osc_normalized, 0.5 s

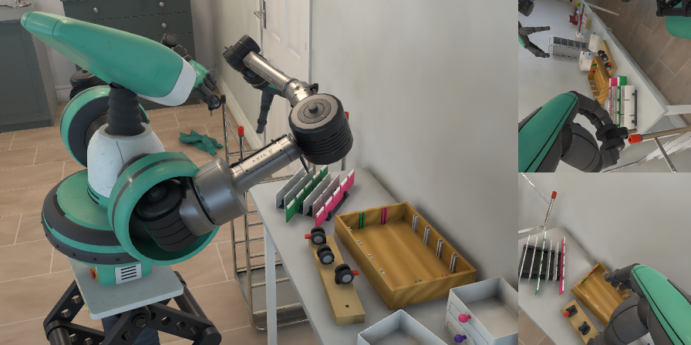R 427 58 395, 0 0 -100, 100 0 0, 96, tips 15 -12 123, 21 106 124, 4 106 125, -13 107 122, -28 104 102. L 457 544 289, 58 -10 -81, 17 98 0, 31, tips 15 -22 125, 24 -67 126, 6 -68 126, -10 -43 56, -22 -42 51. Base. Camera -189 -967 927, 41 77 -49, 87 -49 -3

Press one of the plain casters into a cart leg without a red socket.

[0.000, 0.000, 0.000, 0.000, 0.000, 0.000, -1.00, 0.000, 0.000, 0.000, 0.000, 0.000, 0.000, 0.000, 0.000, 0.000, 0.000, 0.000, 0.000, 0.000, 0.000, 0.000, 0.000, 0.000, 0.000, 0.000, 0.000, 0.000, 0.67, 0.000, 0.000, 0.000, 0.000, 0.000, 0.000, 0.000, 0.000, 0.000, 0.000, 0.000, 0.000, 0.000, 0.000, 0.000, 0.230, 0.850, -0.064]
